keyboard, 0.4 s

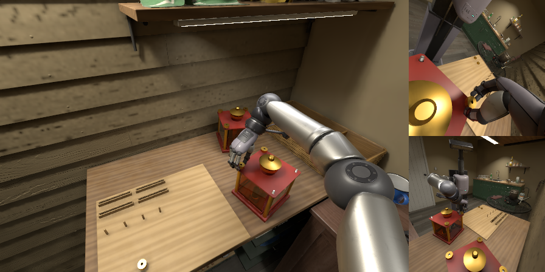R 117 434 413, 0 100 -1, -82 0 -57, 23, tips 13 21 104, 20 57 105, 5 56 105, -8 34 55. Base. Camera 592, 0 61 79, 100 0 0

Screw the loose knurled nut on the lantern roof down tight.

> s1 x4 thumb 0 -1 0 index 0 -6 0 middle 0 -1 0
